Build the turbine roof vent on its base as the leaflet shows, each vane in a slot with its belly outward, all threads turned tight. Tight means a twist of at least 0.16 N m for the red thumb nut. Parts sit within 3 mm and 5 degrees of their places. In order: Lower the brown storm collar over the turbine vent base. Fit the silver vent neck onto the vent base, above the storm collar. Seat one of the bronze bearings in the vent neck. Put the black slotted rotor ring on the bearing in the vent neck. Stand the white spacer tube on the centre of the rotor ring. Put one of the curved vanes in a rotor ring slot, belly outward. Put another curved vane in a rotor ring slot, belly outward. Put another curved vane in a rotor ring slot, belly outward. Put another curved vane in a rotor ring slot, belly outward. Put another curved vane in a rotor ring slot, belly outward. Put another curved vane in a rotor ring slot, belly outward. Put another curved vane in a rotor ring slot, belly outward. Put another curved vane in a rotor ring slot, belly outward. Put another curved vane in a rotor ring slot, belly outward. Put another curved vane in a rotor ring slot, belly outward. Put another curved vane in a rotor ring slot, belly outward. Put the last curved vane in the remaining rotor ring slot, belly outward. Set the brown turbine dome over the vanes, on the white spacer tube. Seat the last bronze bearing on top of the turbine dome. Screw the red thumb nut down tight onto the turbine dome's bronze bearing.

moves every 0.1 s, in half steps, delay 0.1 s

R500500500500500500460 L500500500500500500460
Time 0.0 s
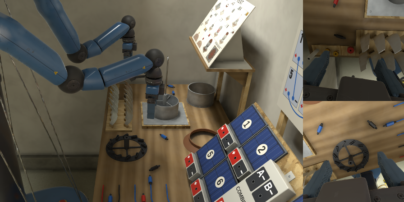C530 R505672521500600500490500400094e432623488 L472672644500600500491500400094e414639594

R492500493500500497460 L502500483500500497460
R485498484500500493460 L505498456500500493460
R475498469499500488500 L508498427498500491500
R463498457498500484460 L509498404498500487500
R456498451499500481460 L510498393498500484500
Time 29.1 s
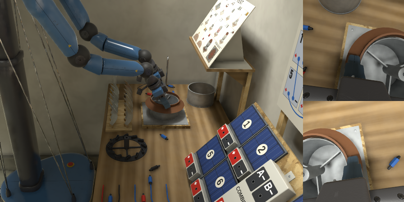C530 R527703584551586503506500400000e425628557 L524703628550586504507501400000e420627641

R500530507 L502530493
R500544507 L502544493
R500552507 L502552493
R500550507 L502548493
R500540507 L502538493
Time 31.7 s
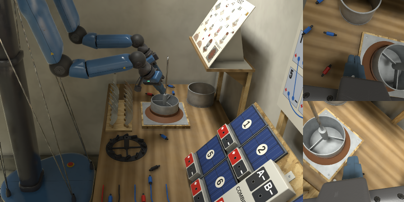C530 R517674573554577534581465453000e406636545 L515684649559581503511496401000e400636650

R478456487477432465500 L467472557499494488500
R478458487477432462500 L466472558499494488500
R478456487477434459500 L466472558497494490500
R476456488478436457500 L467474557497494490500
R476460488479438455500 L470474554497494490500
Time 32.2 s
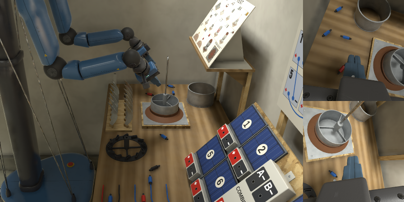C530 R511661569551568552572433517000e402637542 L506676664567575505515492402000e387638652

R482466489483448460500 L476478545498494491500
R487472492486460471500 L483484530
R492484496491476482500 L490492517500498497500
hold
hold
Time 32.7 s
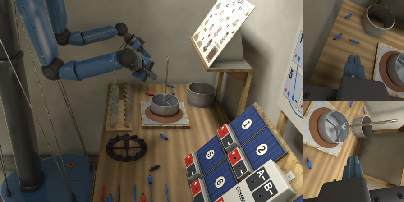C530 R507654567548561563539421548000e402637541 L501672673570571506518490402000e382638652

hold
hold
B503500500
B510500499
B519500499
B525500498
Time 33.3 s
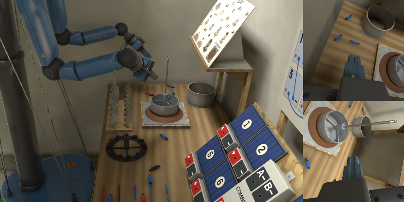C530 R509653567549561562539421547000e406637541 L503672673571570506518490402000e386638652

B529500498
B530500498
B528500498
B522500498
B514500498
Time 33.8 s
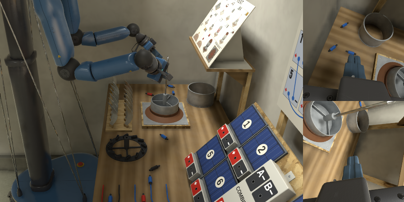C530 R526655567548562562540421547000e420637542 L521673673570571506518490402000e402638653

hold
hold
hold
hold
hold
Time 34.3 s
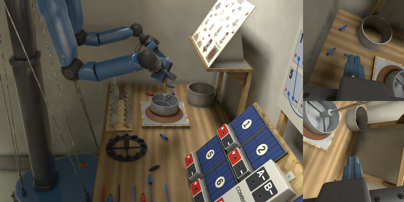C530 R527654567549561562539421547000e421637542 L522672673571571505517490402000e403638653

hold
hold
hold
hold
hold
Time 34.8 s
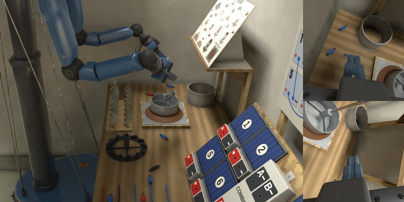C530 R527654567549561562540421547000e422637542 L523672673570571505517490402000e403638653

R500506500e500508500 L500506500e500508500
R500520500e500520500 L500520500e500520500
R500534500e500534500 L500534500e500534500
R500544500e500540500 L500544500e500540500
R500552500e498542501 L500552500e500542500
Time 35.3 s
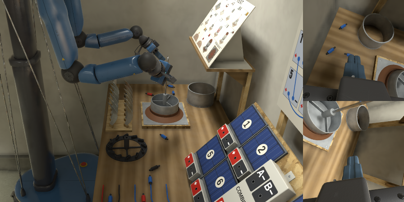C530 R527660567549562562540421547000e421643542 L522678673571571505517490402000e403645653

R500548500e498542501 L500550500e500540500
R500542500e500540500 L500542500e500540500
R500538500e500540500 L500538500e500540500
R500538500e500540500 L500538500e500540500
R500538500e500540500 L500538500e500540500
